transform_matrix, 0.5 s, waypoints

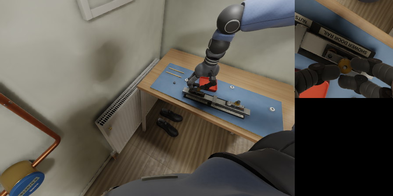R 536 -426 76, 0 0 -100, 33 94 0, 5, tips 0 -17 158, 15 19 161, -15 1 157. Base. Camera 140 -16 606, 60 -17 -78, -26 -96 1
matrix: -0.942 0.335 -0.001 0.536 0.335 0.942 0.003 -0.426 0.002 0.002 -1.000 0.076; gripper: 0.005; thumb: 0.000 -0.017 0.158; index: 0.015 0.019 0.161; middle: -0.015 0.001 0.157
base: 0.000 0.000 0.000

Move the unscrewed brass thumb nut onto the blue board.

matrix: -0.942 0.337 -0.002 0.536 0.337 0.942 0.002 -0.425 0.002 0.001 -1.000 0.092; gripper: 0.000; thumb: 0.000 -0.010 0.154; index: 0.015 0.009 0.157; middle: -0.015 0.002 0.157
